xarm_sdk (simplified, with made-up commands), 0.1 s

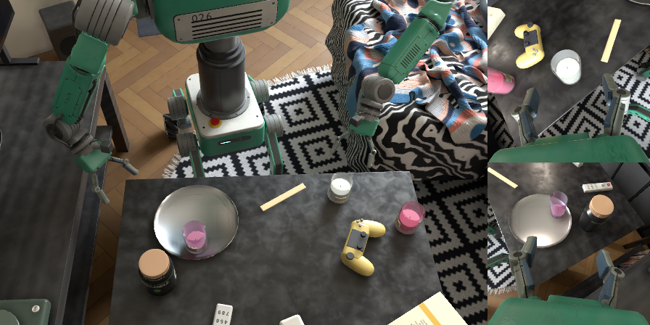R 455 -381 199, 54 45 -71, 64 -77 0, 94. L 474 279 109, 52 -47 -72, -67 -74 0, 98. Base. Camera 1226 -251 1316, -56 15 -82, 26 97 0
right.set_servo_cartesian([455.5, -381.2, 199.1, 180.0, -44.4, 39.7])
right.set_gripper_position(690)
left.set_servo_cartesian([474.5, 278.5, 109.1, -179.7, -44.4, -42.6])
left.set_gripper_position(718)
base.move(0.0, 0.0, 0.0)

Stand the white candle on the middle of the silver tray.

right.set_servo_cartesian([455.4, -381.2, 199.0, 180.0, -44.4, 39.7])
left.set_servo_cartesian([479.6, 275.1, 101.3, -179.6, -44.4, -42.6])
